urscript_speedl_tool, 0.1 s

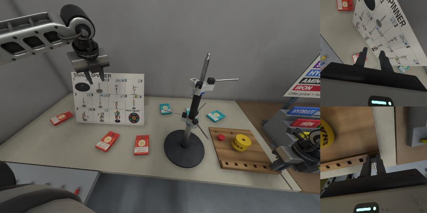R 474 466 173, 0 100 3, 100 0 -9, 15. L -270 203 421, -27 91 32, 77 0 64, 36. Base. Head 20 40. Camera 506, 0 64 77, 100 0 0

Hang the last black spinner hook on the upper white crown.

speedl(in_tool([0.001, 0.000, -0.059, 0.00, -0.01, -0.04]), a=5) # right
rq_move(255) # right
speedl(in_tool([0.000, 0.000, 0.000, 0.00, 0.00, 0.00]), a=5) # left
rq_move(172) # left
set_base([0.000, 0.000, 0.00])
set_head([0.00, 0.00])
